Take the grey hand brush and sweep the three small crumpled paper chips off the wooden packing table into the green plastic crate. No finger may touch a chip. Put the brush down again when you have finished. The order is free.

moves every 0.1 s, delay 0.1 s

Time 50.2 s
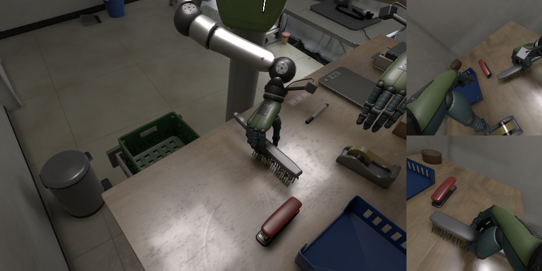C548 R549650374524593473424500435030t515523624i520568626m504567625r487566622l471564609e488593455 L598603363500600500572500570096t515512623i521395625m504393626r487394622l472395602e666573445

hold
hold
Rl501498500
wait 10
Rt501541482
hold
hold
hold
hold
hold
hold
R500500500t500530491i500483495m501493498r501495498
Rt500509498i500495499m500498499r500499500l500499500
Rt500499500i500501500m500501500r500501500l500501500
Rt500499500i500502500m500502500r500502500l500502500
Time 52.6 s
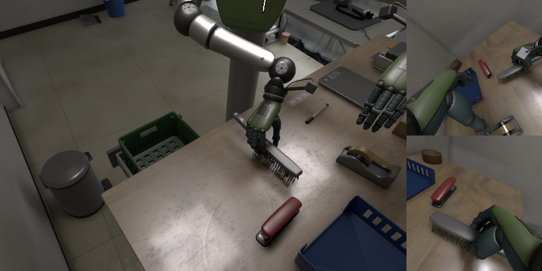C548 R549650374524593473424500435032t515521625i520568626m504568625r487566622l472564609e488593455 L598603363500600500572500570096t515512623i521395625m504393626r487394622l472395602e666573445

Rt500499500i500502500m500502500r500502500l500503500
Rt500499500i500502500m500502500r500503500l500503500
Rt500495499i500505500m500506500r500506500l500508500
Rt500492500i500509500m500510500r500511500l500513500
Rt500489500i500513500m500514500r500513500l501515500
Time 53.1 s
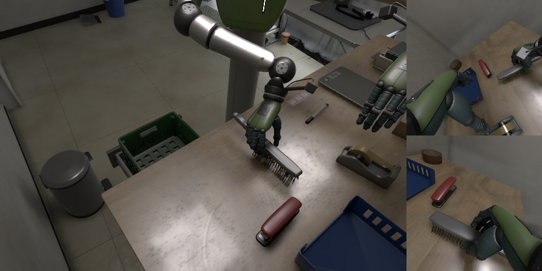C548 R549650374524593473424500435041t515517624i520573626m504573626r487572622l472571610e488593455 L598603363500600500572500570096t515512623i521395625m504393626r487394622l472395602e666573445

Rt500487500i501516499m500516499r500515500l501516499
Rt500485500i501517500m500517500r500517500l501515498
Rt500484500i500517500m500518500r500517499l500514496
Rt500484499i500515499m500516500r500518499l500513495
Ri500509498l499511495
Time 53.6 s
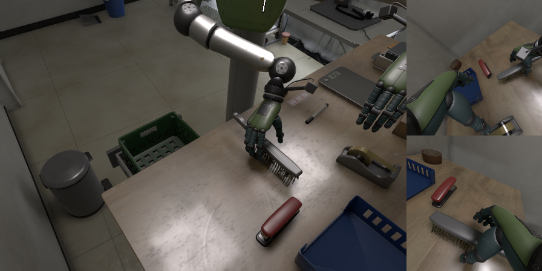C548 R549650374524593473424500435089t515495625i521600626m504599626r487597622l473596607e488593455 L598603363500600500572500570096t515512623i521395625m504393626r487394622l472395602e666573445

hold
hold
hold
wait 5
R500497500
R500485500e498501500
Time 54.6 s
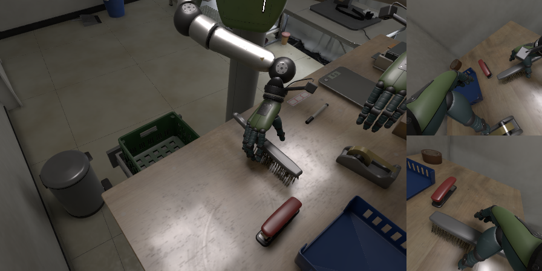C548 R549650374524593473424500435096t515488623i521603625m504606625r487606621l472605602e488593455 L598603363500600500572500570096t515512623i521395625m504393626r487394622l472395602e666573445

R500472501e496497500
R498465503
R495463507
R491464515e480478499
R487467522e474477501
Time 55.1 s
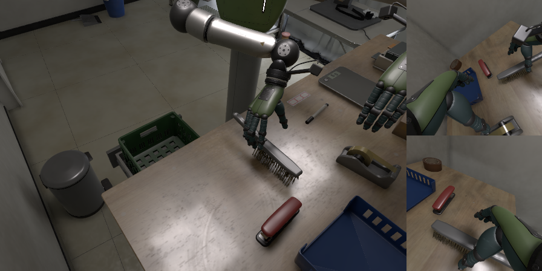C548 R548635376524593473424500435096t515488623i521603625m504606625r487606621l472605602e484589454 L598603363500600500572500570096t515512623i521395625m504393626r487394622l472395602e666573445

R484470527e471482503
R483473528e472486505
R485478524
R489484517
R495493509
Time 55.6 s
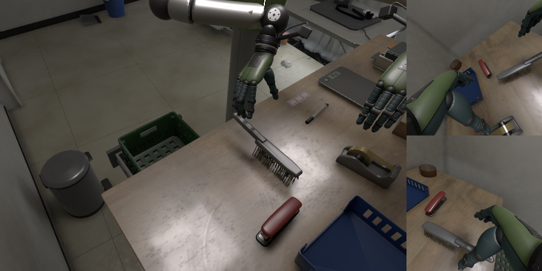C548 R540619389524593472424500435096t515488623i521603625m504606625r487606621l472605602e470579456 L598603363500600500572500570096t515512623i521395625m504393626r487394622l472395602e666573445

hold
R500500500
hold
hold
hold
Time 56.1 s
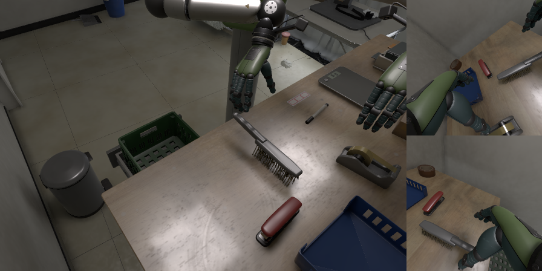C548 R538617391524593473424500435096t515488623i521603625m504606625r487606621l472605602e468579457 L598603363500600500572500570096t515512623i521395625m504393626r487394622l472395602e666573445

hold
hold
hold
hold
hold
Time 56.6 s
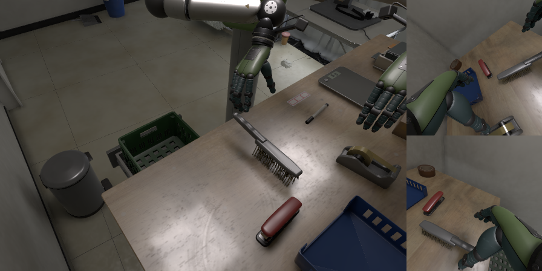C548 R538617391524593473424500435096t515488623i521603625m504606625r487606621l472605602e468579457 L598603363500600500572500570096t515512623i521395625m504393626r487394622l472395602e666573445

done
